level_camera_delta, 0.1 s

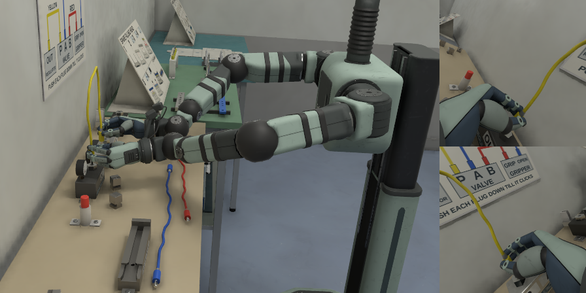R -284 523 1306, -76 15 -64, -65 -5 76, 8, tips 13 29 105, 20 48 105, 5 50 105, -8 36 47. L -282 520 1172, -93 11 36, 36 -5 93, 8, tips 11 -24 105, 20 -42 106, 5 -47 106, -9 -36 47. Base. Camera 621, 3 39 92, 100 -7 0

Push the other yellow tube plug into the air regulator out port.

R499504500500500500492t502520492i498490496m500491495r500500500 L500505501500500500492t502481494i498509496m500509496r500500500 B500500500
